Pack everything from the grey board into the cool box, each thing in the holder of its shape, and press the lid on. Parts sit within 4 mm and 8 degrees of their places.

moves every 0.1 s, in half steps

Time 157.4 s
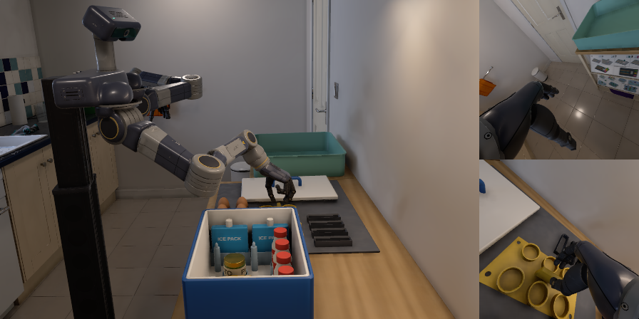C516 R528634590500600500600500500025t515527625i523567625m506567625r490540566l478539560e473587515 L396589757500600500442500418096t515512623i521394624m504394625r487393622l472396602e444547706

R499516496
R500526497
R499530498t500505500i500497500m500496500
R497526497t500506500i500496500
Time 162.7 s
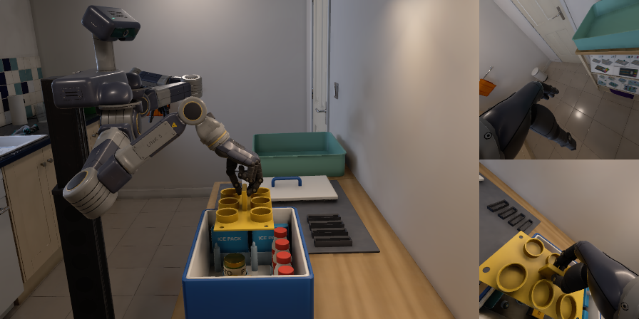C516 R499593496501600500600499500006t515534624i523555625m506555625r490542556l478542551e411585478 L396588757500600500442500418096t515512623i521394624m504394625r487393622l472396602e444547706

R470536410e494580539
R474560424e502586551
R483580446e508590562
R489588469e515586569
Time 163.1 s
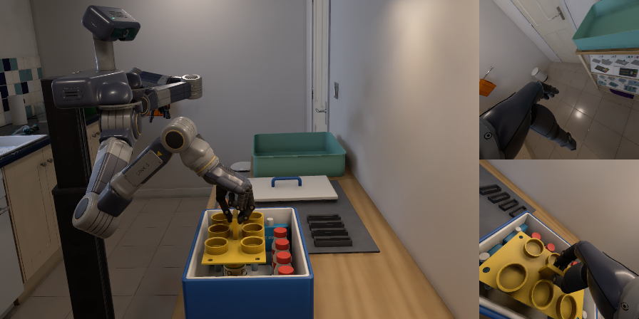C516 R494605479501600501600499500006t515534624i523556625m506555625r490542556l478542551e410604489 L397588757500600500442500418096t515512623i521394624m504394625r487393622l472396602e445547706

R494572487e515566561
R497546497e513542542
R497520500e508520522
L497500500
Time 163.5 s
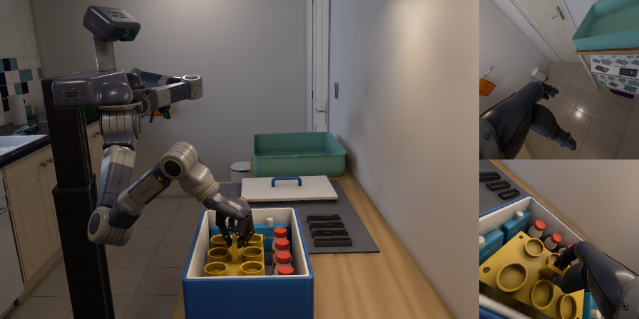C516 R493617477501600500600499500006t515534624i523555625m506555625r490542556l478542551e413614499 L397589757500600500442500418096t515512623i521394624m504394625r487393622l472396602e444547706

hold
hold
hold
hold
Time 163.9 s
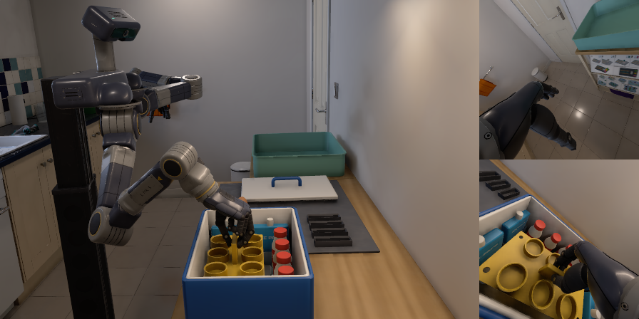C516 R493617477501600500600499500006t515534624i523555625m506555625r490542556l478542551e413614499 L397589757500600500442500418096t515512623i521394624m504394625r487393622l472396602e445547706

R498498501
R500498503
hold
hold
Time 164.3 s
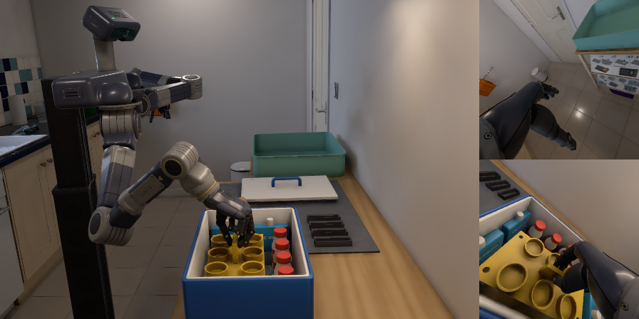C516 R494617478501600500600499500006t515534624i523555625m506555625r490542556l478542551e413614499 L397589757500600500442500418096t515512623i521394624m504394625r487393622l472396602e445547706

hold
R490504501
R484510500500500497500e497518521
R486516499e501522526
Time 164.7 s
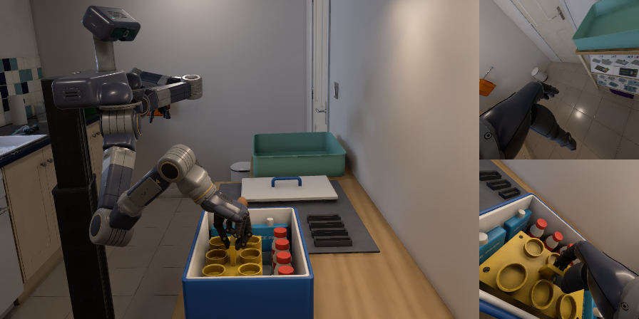C516 R492619478502600500600498500006t515534624i523555625m506555625r490542556l478542551e412616501 L397589757500600500442500418096t515512623i521394624m504394625r487393622l472396602e445547706

R493520501e504518523
R497520500e506514522
R499520498e506512519
R497512500e505508512
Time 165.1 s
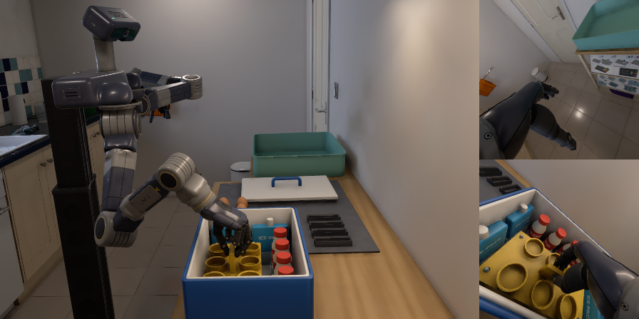C516 R491623478502600500600498500006t515534624i523555625m506555625r490542556l478542551e413619506 L397588757500600500442500418096t515512623i521394624m504394625r487393622l472396602e445547706

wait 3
Rt500512496i499494498m500494497
Rt500499500i500499500m500499500
Rt500498500i500502500m500501500
Rt500498500i500503500m500503500
